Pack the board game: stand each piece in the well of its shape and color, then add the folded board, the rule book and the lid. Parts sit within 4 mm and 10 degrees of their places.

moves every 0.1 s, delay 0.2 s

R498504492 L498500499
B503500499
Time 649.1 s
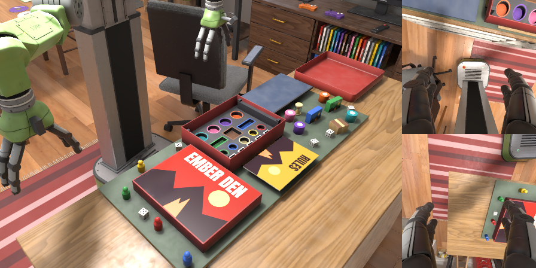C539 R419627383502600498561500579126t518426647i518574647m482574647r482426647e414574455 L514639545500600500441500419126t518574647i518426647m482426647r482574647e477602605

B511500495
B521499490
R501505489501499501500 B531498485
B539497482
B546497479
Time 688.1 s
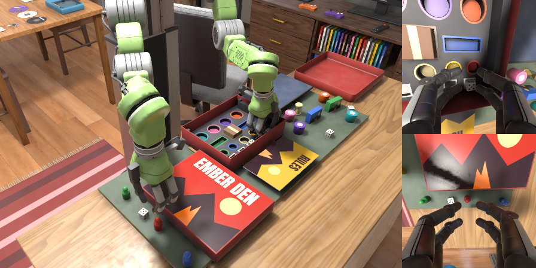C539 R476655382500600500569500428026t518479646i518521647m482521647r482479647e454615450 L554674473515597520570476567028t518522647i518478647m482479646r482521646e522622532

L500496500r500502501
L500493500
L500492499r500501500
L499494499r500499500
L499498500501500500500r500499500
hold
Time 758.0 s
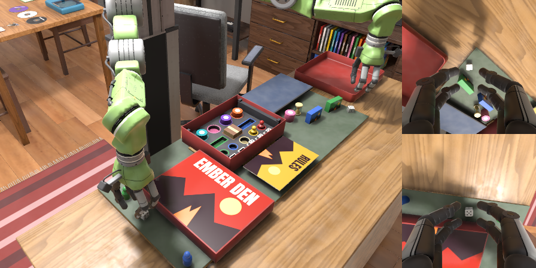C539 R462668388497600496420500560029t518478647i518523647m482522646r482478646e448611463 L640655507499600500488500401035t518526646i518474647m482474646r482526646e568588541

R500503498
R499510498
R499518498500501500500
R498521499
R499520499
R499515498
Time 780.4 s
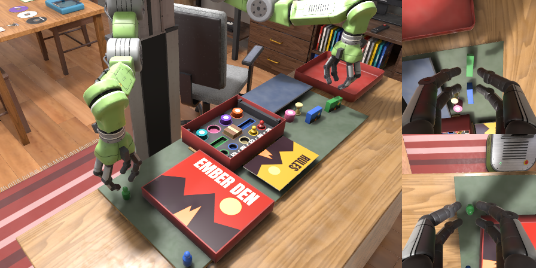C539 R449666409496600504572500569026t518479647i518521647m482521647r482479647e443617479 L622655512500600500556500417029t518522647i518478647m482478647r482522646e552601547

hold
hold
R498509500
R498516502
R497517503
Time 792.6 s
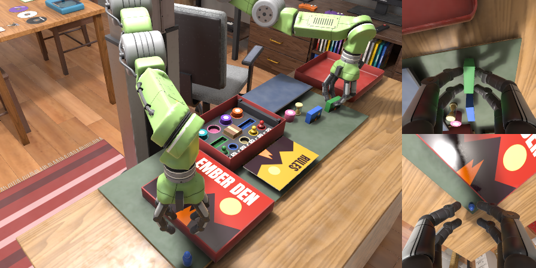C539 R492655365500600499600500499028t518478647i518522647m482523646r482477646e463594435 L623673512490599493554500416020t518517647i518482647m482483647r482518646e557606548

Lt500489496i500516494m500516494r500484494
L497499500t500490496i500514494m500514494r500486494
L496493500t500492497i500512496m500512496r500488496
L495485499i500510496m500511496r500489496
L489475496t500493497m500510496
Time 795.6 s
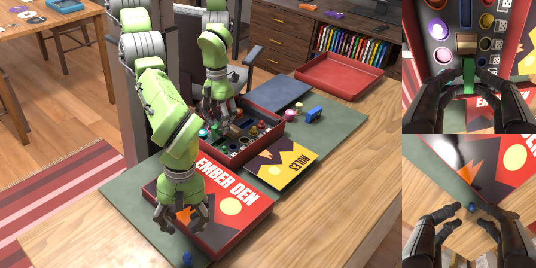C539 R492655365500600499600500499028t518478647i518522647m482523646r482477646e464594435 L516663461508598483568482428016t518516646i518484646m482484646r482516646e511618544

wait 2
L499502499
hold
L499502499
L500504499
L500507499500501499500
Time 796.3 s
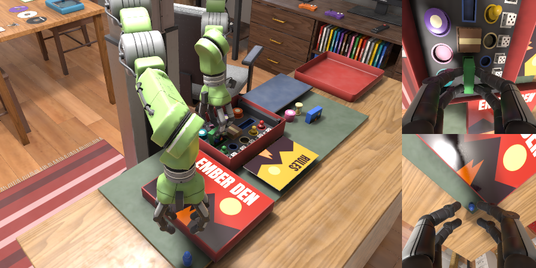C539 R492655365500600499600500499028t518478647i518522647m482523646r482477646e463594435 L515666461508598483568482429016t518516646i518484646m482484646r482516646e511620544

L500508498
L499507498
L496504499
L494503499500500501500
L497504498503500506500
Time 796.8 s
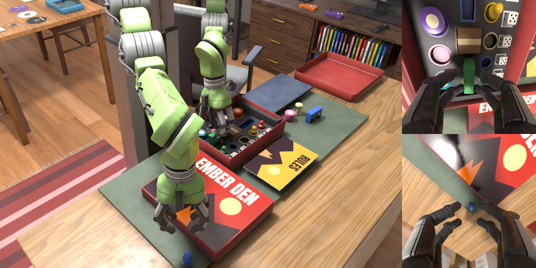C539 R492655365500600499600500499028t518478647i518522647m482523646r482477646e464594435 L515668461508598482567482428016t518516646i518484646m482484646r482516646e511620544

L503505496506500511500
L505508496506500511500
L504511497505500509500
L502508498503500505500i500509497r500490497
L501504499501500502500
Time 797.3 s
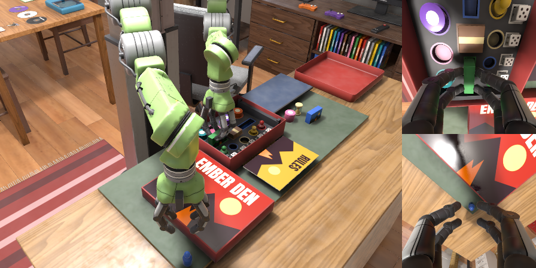C539 R492654365500600499600500499028t518478647i518522647m482523646r482477646e464594435 L515670460496599489569494428016t518516646i518484646m482485646r482516646e513619540

hold
hold
L499502499
hold
R500504496499500500500t500501499i500499500m500498500r500502500 Lt500496498i500506498m500506498r500494498
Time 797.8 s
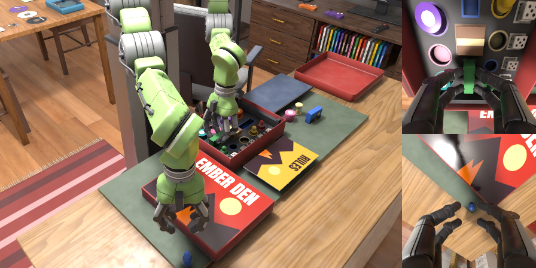C539 R492654365500600499600500499028t518478647i518522647m482523646r482477646e463594435 L516672460491599491569499427016t518516646i518484646m482484646r482516646e514619538

R501509491494500501500t500504499i500495499m500496499r500504499 Lt500498499i500502499m500502499r500498499
R502514485488500501500t500501500i500499500m500499500r500501500 Lt500501500i500499500m500499500r500501500
R503516481484500500500t500502499i500497499m500497499r500502499 Lt500501500i500499500m500499500r500501500
R503515481483500500500t500498501i500501501m500501501r500499501 Lt500502500i500498500m500498500r500502500
R503517484486500500500 Lt500503500i500498500m500498500r500502500
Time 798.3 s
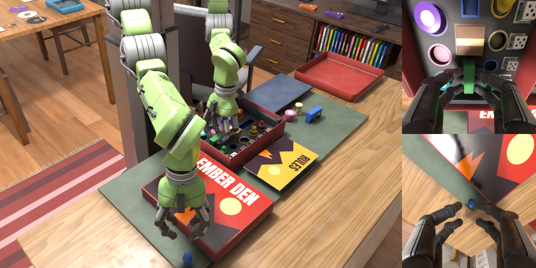C539 R492657362499600491600501498023t518481646i518520646m482520646r482480646e464597437 L516672460492599491569499427017t518516646i518483646m482483646r482517646e514619538

R502519488490500499500t500498501m500501501 Lt500506500i500494500m500494500r500506500
R501514492i500501500 Lt500506500i500494500m500494500r500506500
R500509496497500500500 L499500499
L500495500m500497500
R499503498 L503489502501499500500
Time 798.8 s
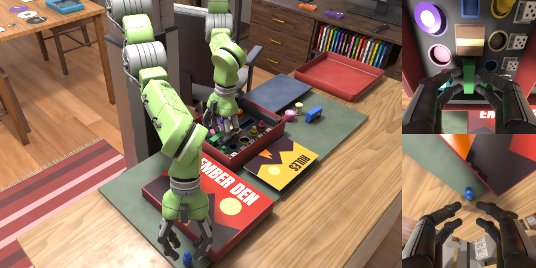C539 R494665355499596471600500498026t518479647i518521647m482521647r482479647e464604442 L516672460492599491569499427028t518522646i518478646m482478646r482522646e514619538

L512483506501496500500
L521479512501493499500
L531480518501491499500
L538483523502489499500
L543488525503487498500
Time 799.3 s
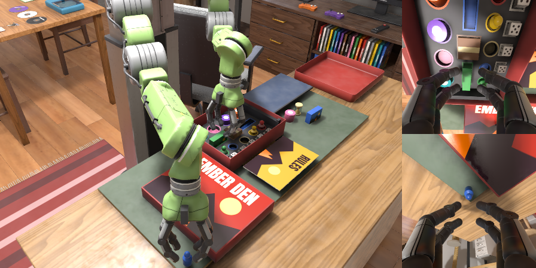C539 R494665355499595469600500498026t518479647i518521647m482521647r482479647e464605443 L520666462492599491572500430033t518524646i518476646m482476646r482524646e515617540

L543491526503487498500
Re507505508 L544493526503487499500e511494521
L544495526503487499500
L544496527503487498500
L545497527503487498500
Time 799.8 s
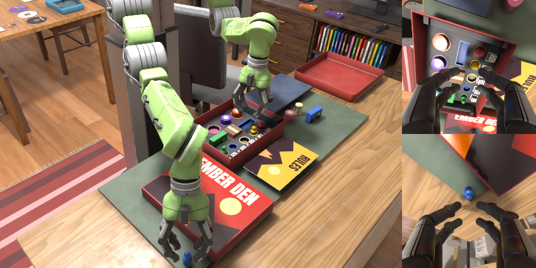C539 R494665355499595469600500498026t518479647i518521647m482521647r482479647e463605443 L542658475495600492585500447033t518524646i518476646m482475646r482524646e520616548

L545498527503486499500
L545498527503486499500
L544499527503487498500
L545500527503487498500
L545500527502487499500
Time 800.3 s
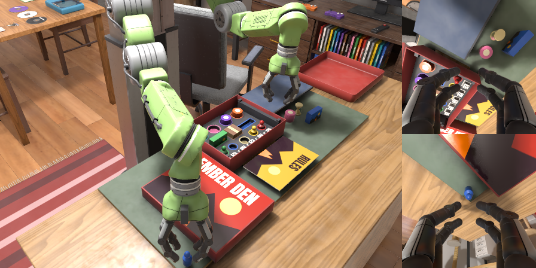C539 R494665355499595469600500498026t518479647i518521647m482521647r482479647e463605443 L569655491498600496596501472033t518524646i518476646m482475646r482524646e525613552

L542500526502487499500
L534500521502490499500
L524500515502493499500
L513500508502496499500
L505500503501498499500
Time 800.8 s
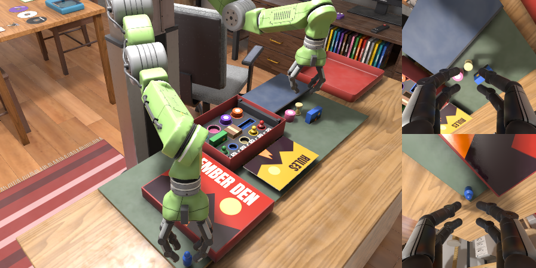C539 R494665355499595469600500498026t518479647i518521647m482521647r482479647e463605443 L590655503499600499600501493033t518524646i518476646m482475646r482524646e533612552

hold
hold
hold
hold
hold
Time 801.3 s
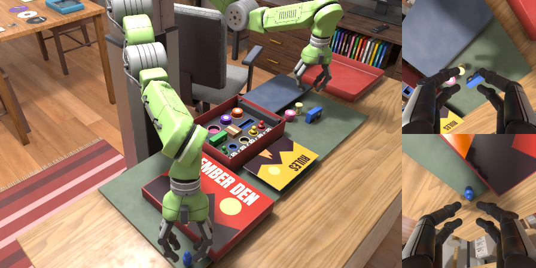C539 R494665355499595469600500498026t518479647i518521647m482521647r482479647e463605443 L596655506500600500600500498033t518524646i518476646m482475646r482524646e535611552

R501502498
hold
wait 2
R499509498
R499515498
R500517497
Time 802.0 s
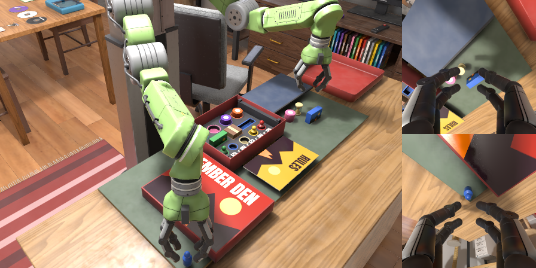C539 R494665355499595469600500498026t518479647i518521647m482521647r482479647e464605443 L596655506500600500600500498033t518524646i518476646m482475646r482524646e535611552

R501514497
R500512498
R499509497
R499506497
R500504498
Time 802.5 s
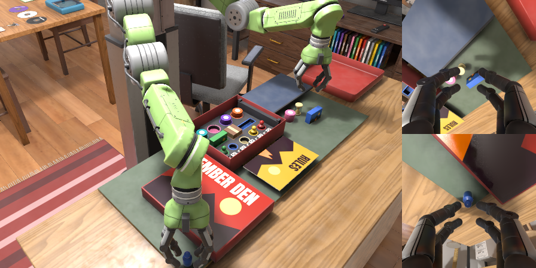C539 R494672355499595469600500498026t518479647i518521647m482521647r482479647e464604442 L596655506500600500600500498033t518524646i518476646m482475646r482524646e535611552

R500504498
hold
hold
hold
Rt500506500i500495500m500495500r500505500
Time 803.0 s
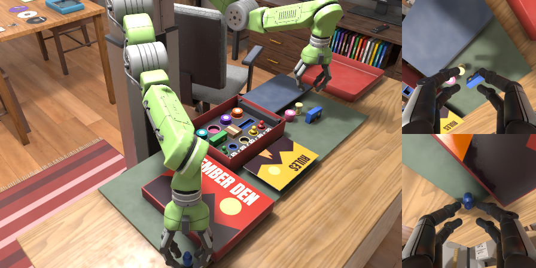C539 R494673355499595469600500498026t518479647i518521647m482521647r482479647e464604442 L596655506500600500600500498033t518524646i518476646m482475646r482524646e535611552

R499502498
Rt500506500i500495500m500495500r500505500
Rt500504500i500495500m500495500r500505500
R500502498t500506497i500492497m500492497r500508497
Rt500501500i500498500m500498500r500502500
Ri500499500r500501500
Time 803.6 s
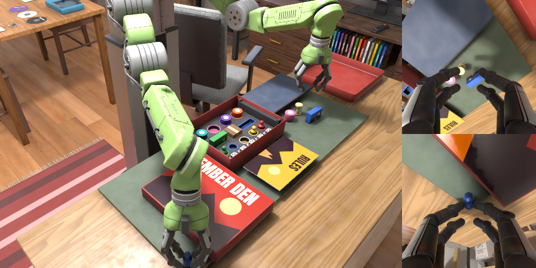C539 R494673355499595469600500498013t518486647i518515647m482515647r482485647e464604442 L596655506500600500600500498033t518524646i518476646m482475646r482524646e535611552

R500501498
R500494499
R500486501
R503477509500499500500
R506470519501498500500t500501499i500499500
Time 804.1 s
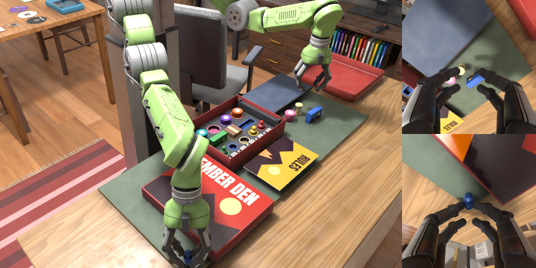C539 R494670355499595469600500498012t518486647i518514647m482513647r482487646e464605443 L596655506500600500600500498033t518524646i518476646m482475646r482524646e535611552

R510470532501497500500
R514475542500497500500
R516482548501496500500i500498500
R517487550501496500500
R517493551501496500500
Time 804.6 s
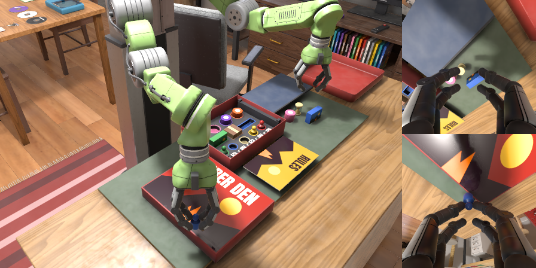C539 R499657368501595468600500502012t518486646i518514647m482513647r482487646e463613454 L596655506500600500600500498033t518524646i518476646m482475646r482524646e535611552

R517497552501496500500i500498499
R517499552501496500500
R518500552501496500500t500501500
R518502553501496500500
R517503553501496500500
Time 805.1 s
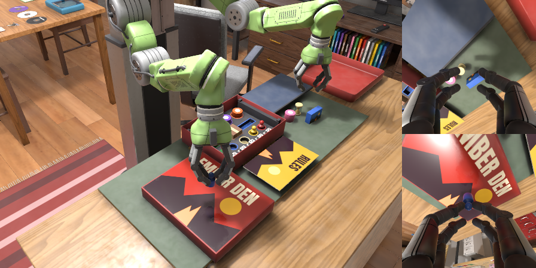C539 R510651399504595468600499510011t518486646i518513647m482513647r482487646e462622472 L596655506500600500600500498033t518524646i518476646m482475646r482524646e535611552

R517505553501495501500i500499499
R517507553501495501500
R517509552501496500500
R517513551501496500500
R516518550501496500500t500502500
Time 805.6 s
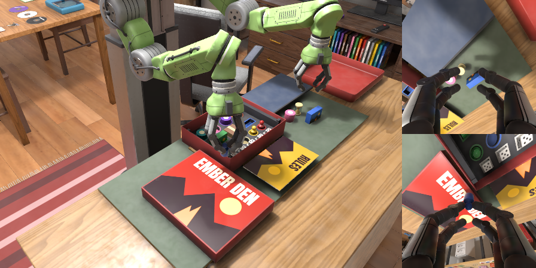C539 R519652424505595469599500517011t518486647i518513646m482514647r482487646e459626487 L596655507500600500600500498033t518524646i518476646m482475646r482524646e535611552

R515523546501496500500
R510528533
R505528519501498499500t500501499
R502519508
R500509503
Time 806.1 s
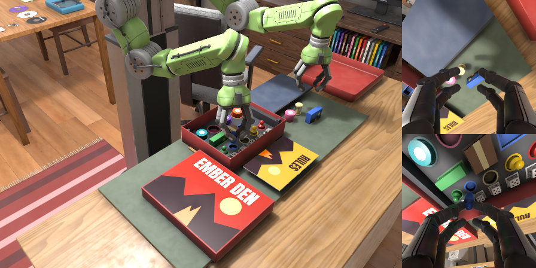C539 R527661449507595469597501523011t518487647i518514646m482514647r482487646e454629497 L596655507500600500600500498033t518524646i518476646m482475646r482524646e535611552

R499504500i500498500
hold
hold
hold
hold
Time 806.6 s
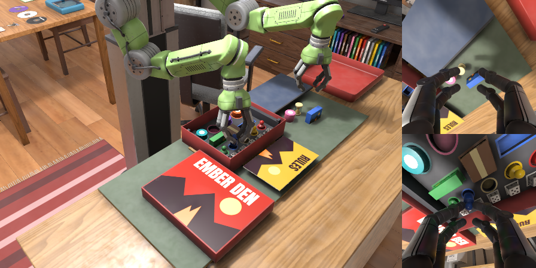C539 R528666451508595470597500524011t518487646i518514647m482514647r482487646e453630498 L596655506500600500600500498033t518524646i518476646m482475646r482524646e535611552

hold
R497501499
hold
Rt500501500
hold
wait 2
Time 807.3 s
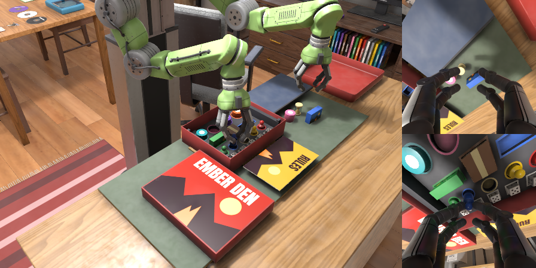C539 R528666451508595470597499524011t518487646i518514647m482514647r482487646e452630498 L596655506500600500600500498033t518524646i518476646m482475646r482524646e535611552

R498505498503500500500
R498509497505500500500
R498511497
R499512499
R498510500i500498499
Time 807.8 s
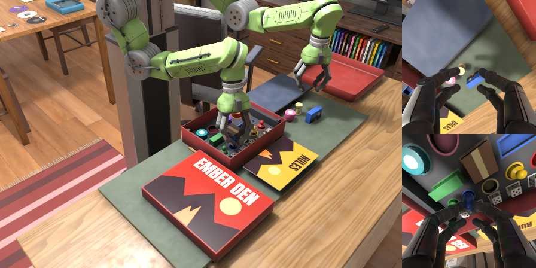C539 R528668451508596474597498524011t518486647i518514647m482514647r482487646e453630497 L596655506500600500600500498033t518524646i518476646m482475646r482524646e535611552

R498507500
R498505499
hold
hold
R499502499
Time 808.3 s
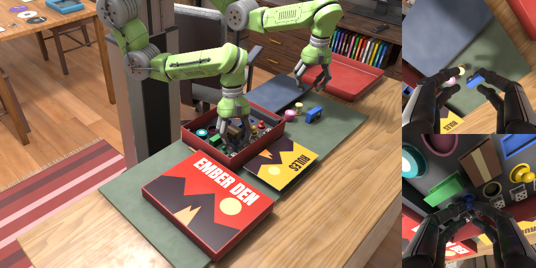C539 R528672451508596474597498524011t518486647i518513646m482514647r482487646e452631497 L596655507500600500600500498033t518524646i518476646m482475646r482524646e535611552

hold
hold
Rt500499499i500502500m500503500r500497500 L493500501505500500500t500502500i500498500m500499500r500502500
Rt500492499i500508500m500508500r500491500 L488500501510500499500
Rt500490499i500510499m500508500 L489501499512499498500
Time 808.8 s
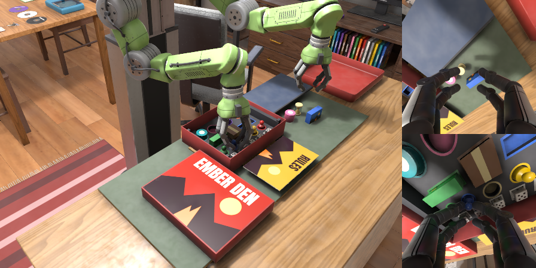C539 R528672451508596474597498524011t518486647i518513646m482514647r482487646e452631497 L595655507500600501600500498033t518524646i518476646m482475646r482524646e535611552

Rt500492500i500508500 L493502498513499497500m500499500
Rt500497501 L492508499515500499500
R498500499t500500501i500501501 L489516500516500502500
R498495498 L491521500511500502500
R496487496501500500500 L495521500504500501500
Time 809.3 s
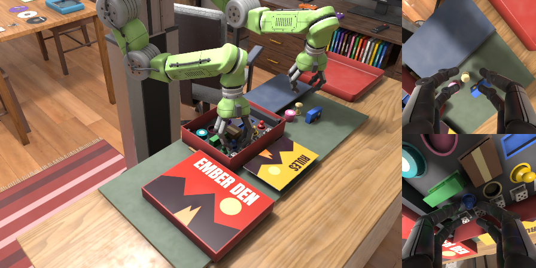C539 R528672451508596474597498524030t518477646i518522646m482521647r482478646e452631497 L591657507503598522600498498036t518526646i518474646m482474646r482526646e535607546

R490478491502500500500 L498514501
R483474485503500501500 L498506501
R474475474505500502500
R467479465506500502500
R462486460507500502500
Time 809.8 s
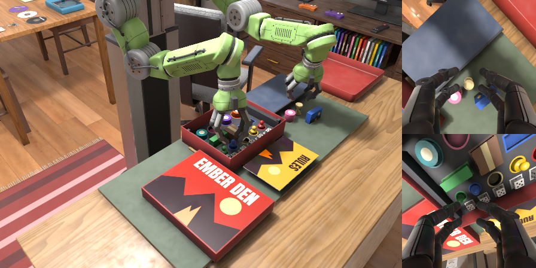C539 R523661446508597477597498524029t518477647i518523647m482522647r482478646e453630496 L589665508500595531600500498036t518526646i518474646m482474646r482526646e536609544

R461492459507500503500
R461496459507500504500 L499500499
R461498459507500503500
R460501459507500503500
R462502460507500503500
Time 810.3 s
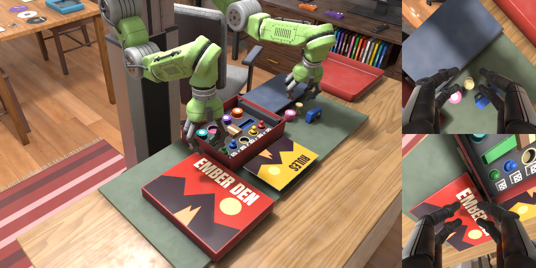C539 R504655427504599490597498524029t518477647i518523647m482522647r482478646e454625487 L589665508500595531600500498036t518526646i518474646m482474646r482526646e535609544

R469502467505500503500
R477502476503500502500
R487502487502500501500
R494502494
hold
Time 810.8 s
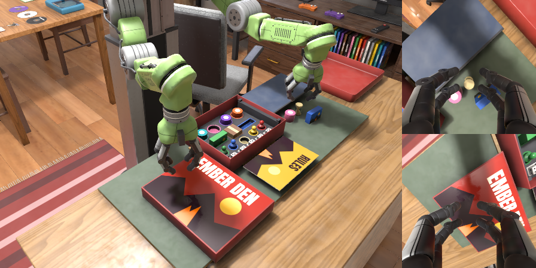C539 R488655410501600500597499524029t518477647i518523647m482522647r482478646e454619474 L589665508500595531600500498036t518526646i518474646m482474646r482526646e535609544

R499502499
hold
hold
hold
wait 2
R500503500
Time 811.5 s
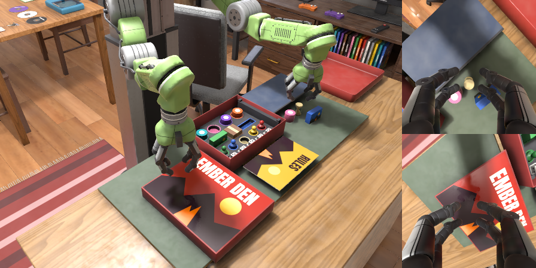C539 R487655410501600500597499524029t518477647i518523647m482522647r482478646e454618473 L589665508500595531600500498036t518526646i518474646m482474646r482526646e535609544

hold
hold
hold
L499506500
L499512500
L499514500
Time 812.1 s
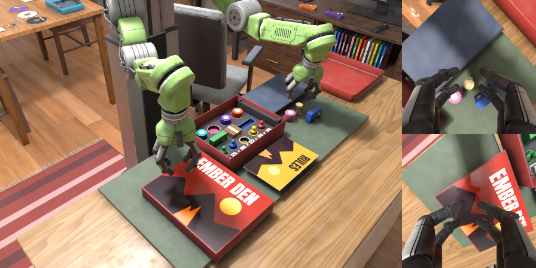C539 R487655410500600500597499524029t518477647i518523647m482522647r482478646e454619473 L589665508501595531600500498036t518526646i518474646m482474646r482526646e535609544

L499512500
L499509500
L498506500
L498504500
L498503500
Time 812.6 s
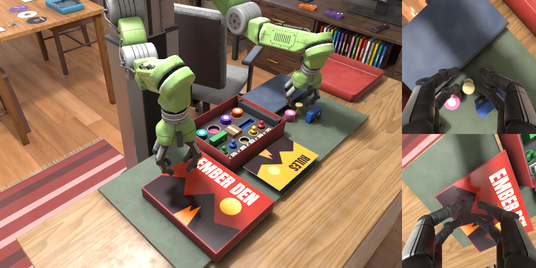C539 R487655410500600500597499524029t518477647i518523647m482522647r482478646e454619473 L589671508500595531600500498036t518526646i518474646m482474646r482526646e536612544

hold
L499501499
hold
hold
Lt500498500i500502500m500503500r500498500
